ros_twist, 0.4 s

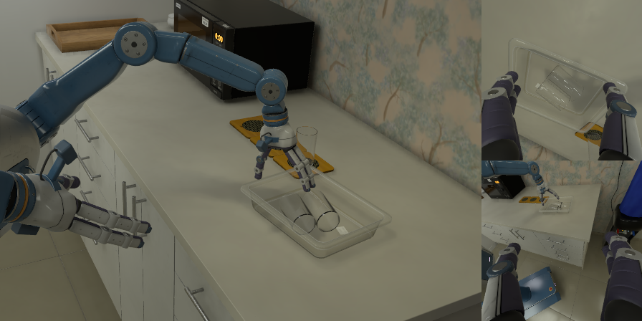R 549 -254 420, 28 82 -50, 91 -40 -13, 126, tips 0 -75 146, 12 74 147, -12 74 147. L 679 377 162, 21 -2 -98, -92 34 -20, 126, tips 0 75 145, 12 -74 147, -12 -74 147. Camera 924 -896 892, -24 85 -47, 95 30 6

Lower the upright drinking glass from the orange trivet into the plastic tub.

right_twist: {linear: {x: 0.000, y: 0.000, z: 0.000}, angular: {x: 0.00, y: 0.00, z: 0.00}}
right_gripper: {position: 0.126}
right_thumb: {thumb_x: 0.000, thumb_y: 0.000, thumb_z: 0.000}
right_index: {index_x: 0.000, index_y: 0.000, index_z: 0.000}
right_middle: {middle_x: 0.000, middle_y: 0.000, middle_z: 0.000}
left_twist: {linear: {x: 0.053, y: 0.057, z: -0.102}, angular: {x: 0.23, y: -0.03, z: -0.46}}
left_gripper: {position: 0.126}
left_thumb: {thumb_x: 0.000, thumb_y: 0.000, thumb_z: 0.000}
left_index: {index_x: 0.000, index_y: 0.000, index_z: 0.000}
left_middle: {middle_x: 0.000, middle_y: 0.000, middle_z: 0.000}
